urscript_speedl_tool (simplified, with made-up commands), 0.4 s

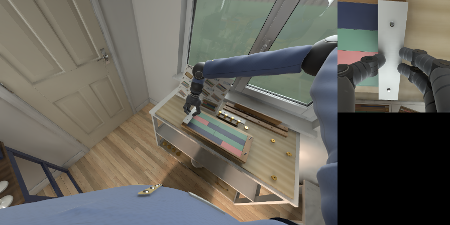R 172 680 571, 0 100 1, -79 -1 61, 21, tips 0 -26 177, 15 18 179, -15 18 179. Base. Camera 1514, 0 76 65, 100 0 0

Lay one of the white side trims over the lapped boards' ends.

speedl(in_tool([0.000, -0.001, 0.048, 0.00, 0.00, 0.00]), a=5)
rq_move(244)
set_thumb([0.000, 0.000, 0.000])
set_index([0.000, 0.000, 0.000])
set_middle([0.000, 0.000, 0.000])
set_base([0.000, 0.000, 0.000])
